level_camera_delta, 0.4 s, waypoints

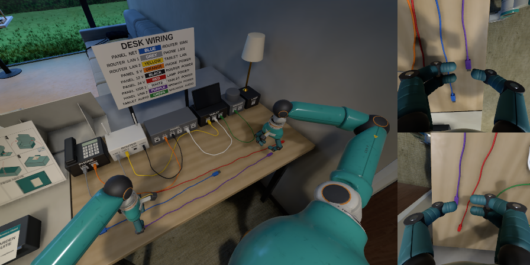R 317 673 547, -1 100 1, -68 -2 73, 21, tips 0 -20 130, 12 18 130, -12 18 131. L -221 679 223, 1 100 1, 36 1 -93, 24, tips 0 21 130, 12 -20 131, -12 -20 131. Base. Camera 754, -1 72 69, 100 1 0

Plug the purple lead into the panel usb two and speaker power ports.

R538535501497524498499t500501500i500500500m500500500 L491530484499481500499t500500500i500500500m500500500 B500500500
